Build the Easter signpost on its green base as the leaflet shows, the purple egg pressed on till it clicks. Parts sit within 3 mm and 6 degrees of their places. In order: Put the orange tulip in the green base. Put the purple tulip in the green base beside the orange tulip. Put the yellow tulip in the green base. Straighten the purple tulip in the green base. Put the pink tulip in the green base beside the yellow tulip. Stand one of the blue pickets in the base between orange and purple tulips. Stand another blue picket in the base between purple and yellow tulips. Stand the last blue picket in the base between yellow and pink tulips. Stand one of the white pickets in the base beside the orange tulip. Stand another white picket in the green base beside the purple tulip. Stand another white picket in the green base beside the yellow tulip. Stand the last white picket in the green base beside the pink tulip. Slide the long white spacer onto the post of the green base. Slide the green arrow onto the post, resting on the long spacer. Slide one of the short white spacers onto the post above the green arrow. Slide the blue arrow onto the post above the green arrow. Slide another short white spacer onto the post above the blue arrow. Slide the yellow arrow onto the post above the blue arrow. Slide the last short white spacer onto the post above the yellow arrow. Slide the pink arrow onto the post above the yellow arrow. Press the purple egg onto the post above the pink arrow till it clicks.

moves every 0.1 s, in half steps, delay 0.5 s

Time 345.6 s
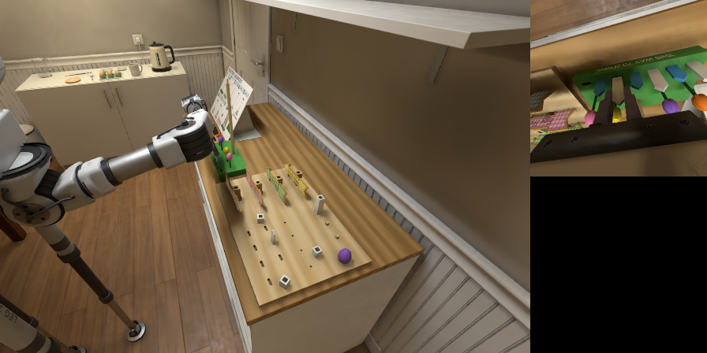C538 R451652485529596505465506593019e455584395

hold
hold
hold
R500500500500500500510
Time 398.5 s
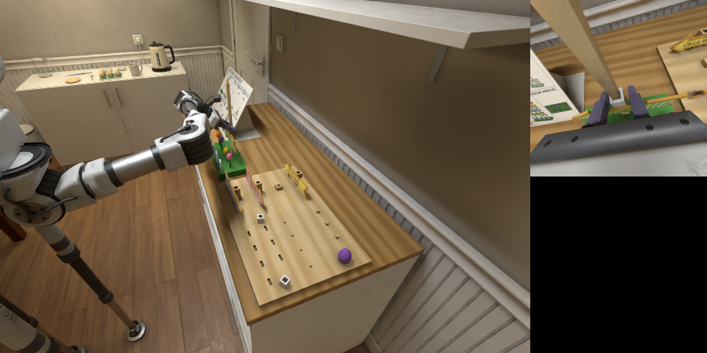C538 R469631500573563527536499407033e454589398

R464446445e507462467
R475466418
R497496398
R511520392
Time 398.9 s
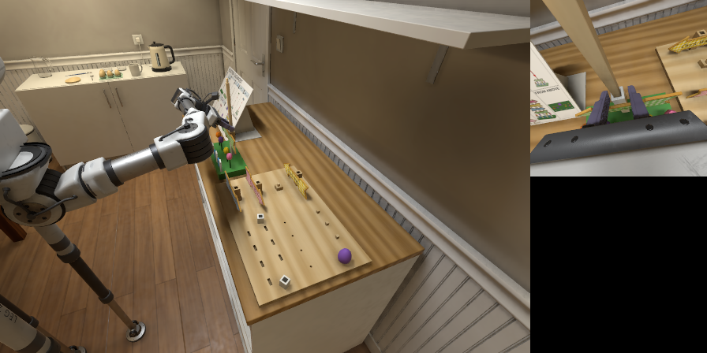C538 R466627500573563527536499407033e454587398

R518536390
R518538390497502501503e524512396
R516538389e516508396
R514538389
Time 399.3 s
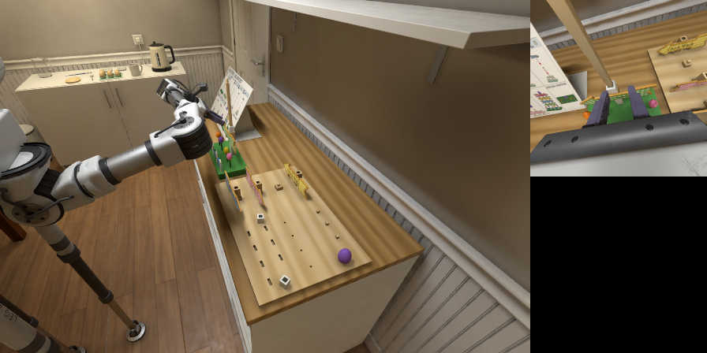C538 R459617489573563528536499407033e455580391

R514540391499500502500
R516540391
R519544394499500502500
R522550398
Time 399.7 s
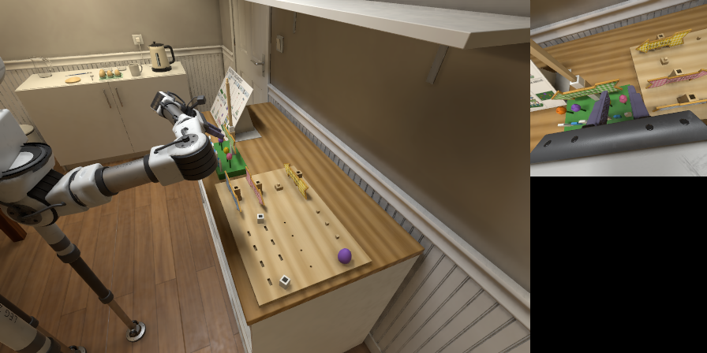C538 R461622468573563527536499407033e461583372

R530558411
R537564428e474524413
R536558457
R529546482
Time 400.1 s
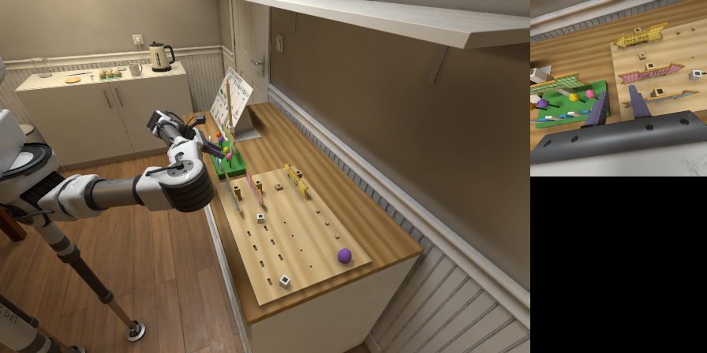C538 R464630446572564527536499407036e462586349

R518526498
hold
hold
hold
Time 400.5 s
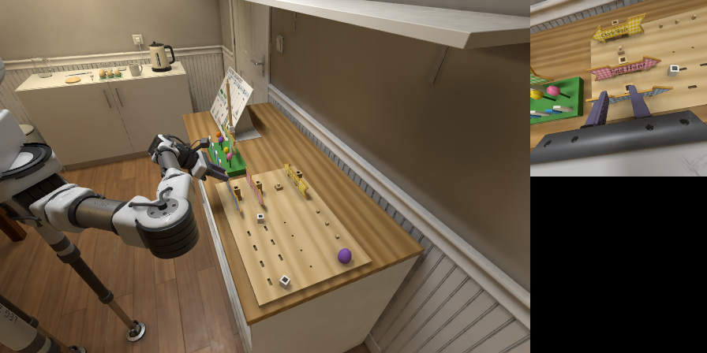C538 R469641427572565527536498407036e457591328

R511508506
R521518511
R527526513501502498500
R525528513
